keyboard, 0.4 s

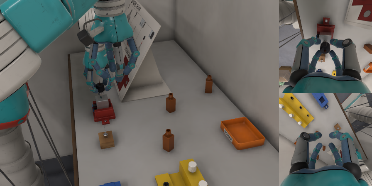R -64 285 560, 0 100 0, -33 0 95, 31, tips 0 -23 123, 22 0 123, 0 22 123, -22 0 123. L -148 465 815, 0 100 -1, 46 0 89, 36, tips 0 25 123, 25 0 123, 0 -25 123, -25 0 123. Base. Camera 573, -2 52 85, 100 5 0

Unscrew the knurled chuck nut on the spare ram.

R> x1 L> e47
